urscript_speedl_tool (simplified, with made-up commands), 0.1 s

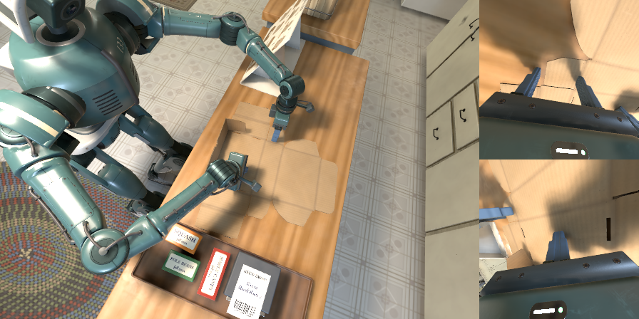R 80 745 353, 38 80 46, -19 55 -81, 0. L 204 745 519, -2 99 -10, -27 -10 -96, 69. Base. Camera 762, 8 88 46, 100 -9 0

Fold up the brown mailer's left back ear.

right: speedl(in_tool([0.000, 0.000, 0.000, 0.00, 0.00, 0.00]), a=5)
right: rq_move(255)
left: speedl(in_tool([0.001, 0.045, 0.005, 0.00, 0.00, 0.00]), a=5)
left: rq_move(95)
set_base([0.000, 0.000, 0.00])
